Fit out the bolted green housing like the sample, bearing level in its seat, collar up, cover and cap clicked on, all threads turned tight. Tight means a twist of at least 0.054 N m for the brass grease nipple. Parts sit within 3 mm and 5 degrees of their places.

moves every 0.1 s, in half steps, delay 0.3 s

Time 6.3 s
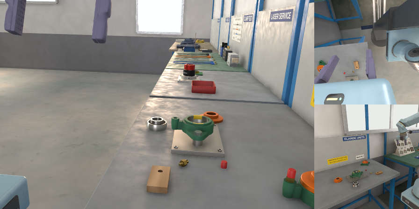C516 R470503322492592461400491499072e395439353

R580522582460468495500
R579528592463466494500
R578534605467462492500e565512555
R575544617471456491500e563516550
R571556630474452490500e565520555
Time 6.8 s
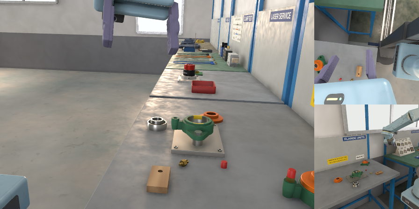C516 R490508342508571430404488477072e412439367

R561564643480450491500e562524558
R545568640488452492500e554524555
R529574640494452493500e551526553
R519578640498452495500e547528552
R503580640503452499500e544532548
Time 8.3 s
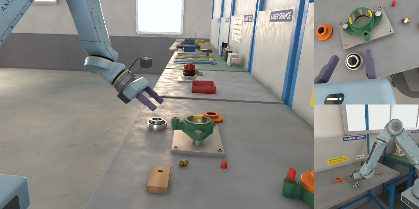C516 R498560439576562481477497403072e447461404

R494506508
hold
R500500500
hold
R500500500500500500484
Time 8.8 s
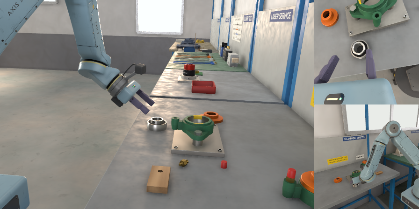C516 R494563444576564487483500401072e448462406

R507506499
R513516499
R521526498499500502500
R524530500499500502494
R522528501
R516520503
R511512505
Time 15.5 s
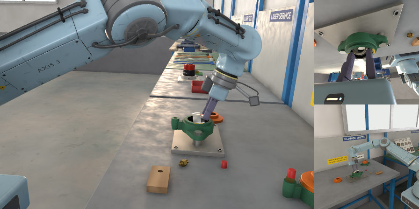C516 R533560426469595504487500401016e489494371

R503500508499500488500
hold
R500500500
hold
hold
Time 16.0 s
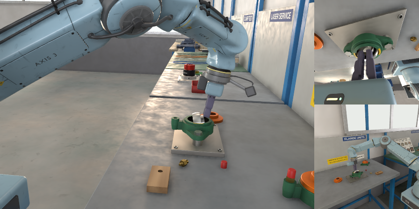C516 R534560429482598502488500401006e487490372

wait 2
R497500501499500493500
R493498501498500484500
R487496501497500477500
R486496502496500470500
R486496502497500463500
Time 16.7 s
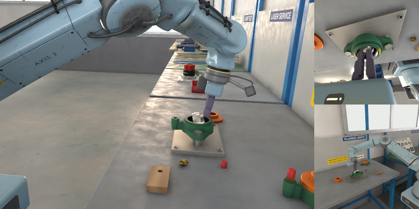C516 R534560429486599501488500401006e485488371

R488496501495500458500
R488498501494500456500e458450510
R488498503494500454500e457452518
R488500503494500454500e457456529
R488500503495500456500
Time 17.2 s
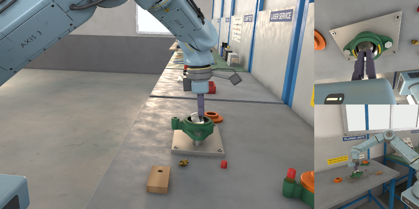C516 R530559429519598497488500401006e476474370

R488504503495500458500
R488506503494500460500
R489506504496500461500
R490508502496500461500e489502539
R490510502496500465500
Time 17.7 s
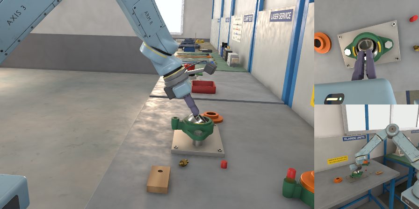C516 R526559430557582493488499401006e465465381

R493512501497500472500
R495508502497502481500
R497506501499502488500
R493494501
R488482501
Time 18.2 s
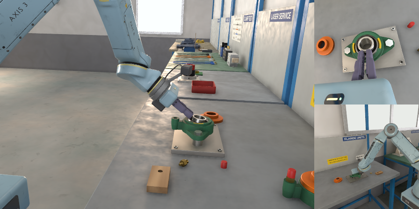C516 R524561430579560491489500401006e463466390

R486470502
R486468502
R488476501
R491482500
hold
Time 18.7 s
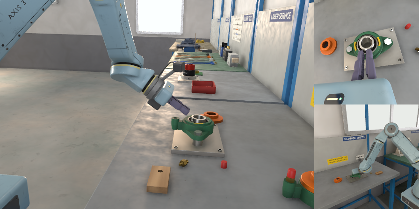C516 R521557430581557490488500401006e459462390

hold
hold
hold
hold
R509502489504500511540
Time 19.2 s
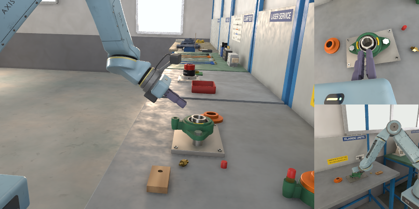C516 R519554431581558490488499401006e457461389

R519502478505500522540
R525502469506500531540e511494446
R524504471507498534533
R520502476506498527500
R513500486504500515500
R507500494503500508500
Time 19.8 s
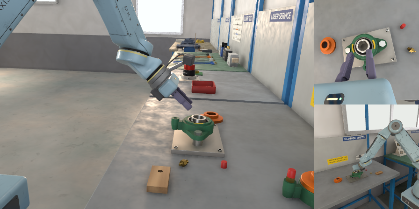C516 R524555425567574493488502401045e459460379

R503502497
R503506499
R506514501
R511520500
R513522499
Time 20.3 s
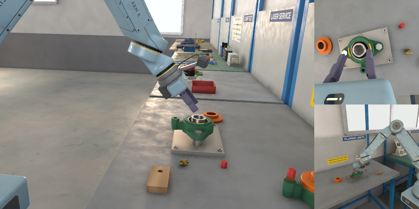C516 R526555423562579495488503401051e460460376

R513524499
R513522499
R509514500
R504508500
R502504505
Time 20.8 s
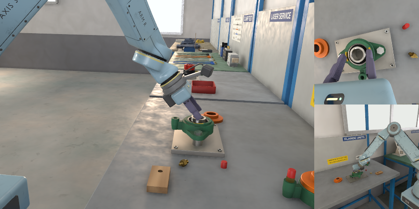C516 R529561423562579495488503401051e464464377

R503502508
hold
R501502503
hold
R500500500500500500484
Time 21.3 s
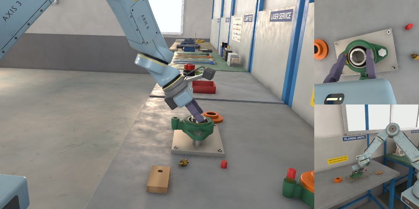C516 R530562424562579495488503401051e465465378

hold
hold
hold
hold
hold
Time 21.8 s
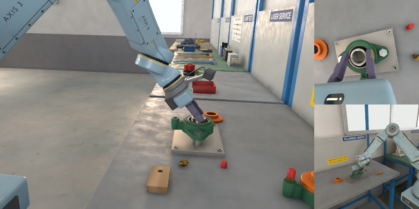C516 R530562424562579495488503401039e466465378

R500500500498500499493
R500498500498500495504
R497498501497500492500
R497498501495500491500
R499498502496500494500
R499498502497500497500
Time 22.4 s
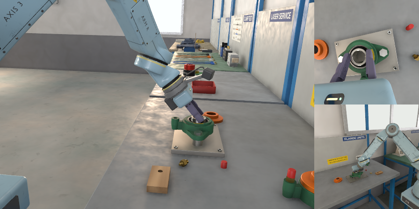C516 R530562424564577494488502401039e465465379

R499498502499500497511
hold
hold
hold
R500502500
